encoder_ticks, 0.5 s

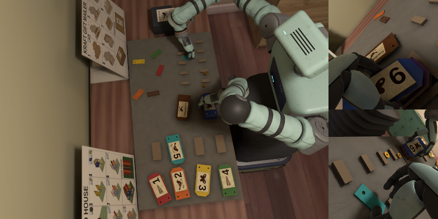R joints 40 77 -32 102 146 -98 -53, 418 -309 34, 0 1 -100, -32 95 1, 20, tips 13 16 90, 14 61 91, 5 37 62. L joints 131 17 -114 127 -144 81 -55, 363 -30 39, 1 -1 -100, -100 0 -1, 48, tips 13 -10 104, 17 -71 105, 3 -70 105. Torso joints 193. Base. Camera 561 431 1248, 1 -36 -93, -99 11 -5
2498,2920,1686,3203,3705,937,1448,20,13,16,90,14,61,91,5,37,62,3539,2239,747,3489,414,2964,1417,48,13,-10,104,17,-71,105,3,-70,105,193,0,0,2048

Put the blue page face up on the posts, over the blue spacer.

2496,2912,1682,3199,3704,934,1443,19,14,17,90,14,62,91,5,37,63,3538,2238,746,3487,413,2964,1418,33,13,-16,104,17,-67,105,3,-68,105,193,0,0,2048
